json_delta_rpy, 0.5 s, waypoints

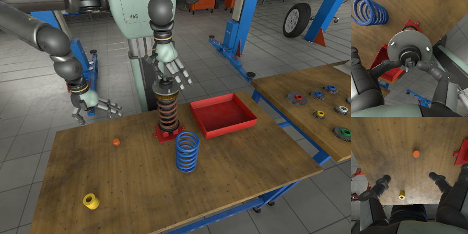R 442 -312 205, 0 -1 -100, -1 100 -1, 86, tips 0 -53 145, 23 103 129, 0 51 147, -23 103 129. L 445 0 334, 0 0 -100, -84 -54 0, 29, tips 0 24 129, 23 -102 129, 0 -23 130, -23 -102 129. Base. Camera 990 -126 686, -67 20 -72, 30 95 -2

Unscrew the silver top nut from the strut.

{"right": {"position": {"x": 0.1, "y": -0.2, "z": -0.1}, "thumb": {"thumb_x": 0.0, "thumb_y": -0.4, "thumb_z": 0.0}, "index": {"index_x": 0.0, "index_y": -0.6, "index_z": 0.0}, "middle": {"middle_x": 0.0, "middle_y": 0.4, "middle_z": 0.0}, "ring": {"ring_x": 0.0, "ring_y": -0.5, "ring_z": 0.0}}, "left": {"position": {"x": -0.2, "y": -0.1, "z": -0.4}, "rotation": {"roll": 0.0, "pitch": 0.2, "yaw": 13.3}, "grip": 0.13, "thumb": {"thumb_x": 0.0, "thumb_y": -3.3, "thumb_z": 0.1}, "index": {"index_x": 0.0, "index_y": 0.6, "index_z": 0.5}, "middle": {"middle_x": 0.0, "middle_y": 7.8, "middle_z": 0.5}, "ring": {"ring_x": 0.0, "ring_y": 0.5, "ring_z": 0.4}}}
